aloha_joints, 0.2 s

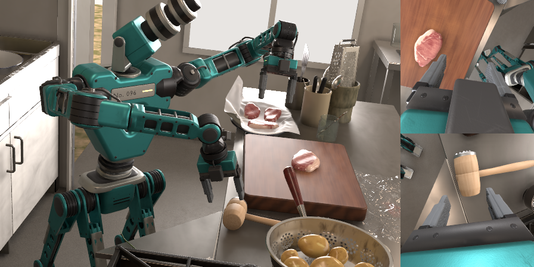R joints 105 15 -105 78 -68 64 -73, 520 27 1001, 8 34 -94, 74 61 28, 73. L joints 42 101 -8 113 122 -96 -2, 325 379 1164, 26 -28 -92, -49 -86 13, 82. Torso joints 190. Camera 1563 -973 1749, -71 60 -37, 62 78 9
[0.726, 1.770, -0.136, 1.969, 2.136, -1.679, -0.038, 0.87, 1.825, 0.262, -1.826, 1.357, -1.179, 1.109, -1.279, 0.78, 0.190]

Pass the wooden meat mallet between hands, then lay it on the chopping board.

[0.734, 1.770, -0.146, 1.969, 2.137, -1.676, -0.041, 0.87, 1.818, 0.264, -1.829, 1.354, -1.190, 1.091, -1.277, 0.78, 0.191]
